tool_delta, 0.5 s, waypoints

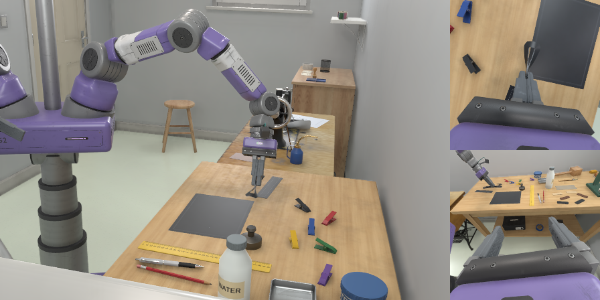R -508 331 1023, 90 40 -16, -13 -10 -99, 94. L 109 487 1186, -8 91 -42, -98 0 19, 3. Camera 1389, 1 32 95, 100 -4 0

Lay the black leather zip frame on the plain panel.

R500500500 L585575538498500503501
